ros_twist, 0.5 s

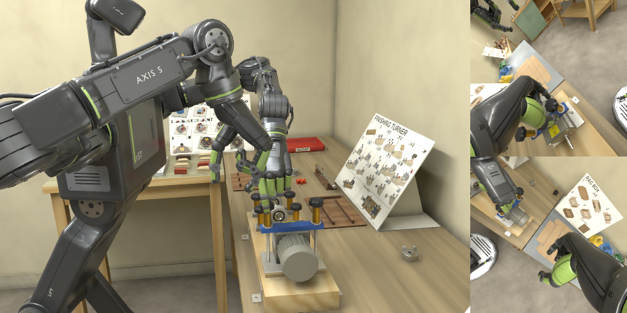R 385 -301 1169, -33 -10 -94, 90 27 -34, 26, tips 15 18 124, 15 75 126, 7 44 74, -10 40 66, -22 39 60. L 413 -80 1032, 1 0 -100, -6 100 0, 23, tips 15 -20 124, 15 -73 125, 7 -43 71, -10 -41 61, -22 -40 55. Base. Camera 520 -924 1407, -20 94 -29, 98 19 -5

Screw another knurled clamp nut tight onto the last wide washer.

right_twist: {linear: {x: 0.000, y: -0.001, z: 0.000}, angular: {x: 0.00, y: 0.00, z: 0.00}}
right_gripper: {position: 0.026}
right_thumb: {thumb_x: 0.000, thumb_y: 0.000, thumb_z: 0.000}
right_index: {index_x: 0.000, index_y: 0.000, index_z: 0.000}
right_middle: {middle_x: 0.000, middle_y: 0.000, middle_z: 0.000}
right_ring: {ring_x: 0.000, ring_y: 0.000, ring_z: 0.000}
right_little: {little_x: 0.000, little_y: 0.000, little_z: 0.000}
left_twist: {linear: {x: 0.000, y: -0.001, z: -0.001}, angular: {x: 0.02, y: 0.00, z: 1.18}}
left_gripper: {position: 0.024}
left_thumb: {thumb_x: 0.000, thumb_y: 0.000, thumb_z: 0.000}
left_index: {index_x: 0.000, index_y: 0.000, index_z: 0.000}
left_middle: {middle_x: 0.000, middle_y: 0.000, middle_z: 0.003}
left_ring: {ring_x: 0.000, ring_y: -0.001, ring_z: 0.005}
left_little: {little_x: 0.002, little_y: 0.002, little_z: 0.008}
cmd_vel: {linear: {x: 0.000, y: 0.000}, angular: {z: 0.000}}
